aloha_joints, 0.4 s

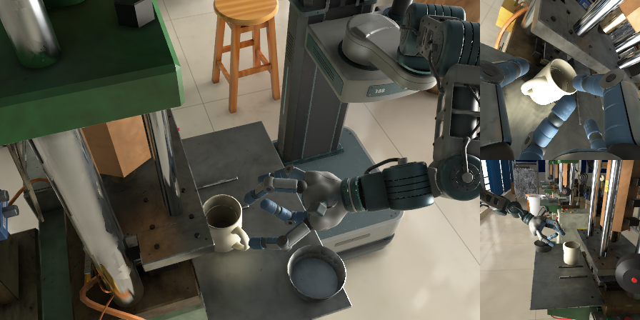R joints -11 39 55 74 71 19 132, 478 -450 118, -39 -80 -45, -90 44 0, 118, tips 0 -69 157, 37 0 157, 0 69 158, 14 0 135. Torso joints 545. Camera 915 -631 830, -61 19 -77, 31 95 0
[-0.188, 0.681, 0.964, 1.284, 1.234, 0.337, 2.298, 0.74, 0.000, -0.069, 0.157, 0.037, 0.000, 0.157, 0.000, 0.069, 0.158, 0.014, 0.000, 0.135, 0.545]

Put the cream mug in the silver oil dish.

[-0.096, 0.660, 0.968, 1.207, 1.179, 0.429, 2.250, 0.74, 0.000, -0.069, 0.157, 0.037, 0.000, 0.158, 0.000, 0.069, 0.158, 0.023, 0.000, 0.121, 0.545]
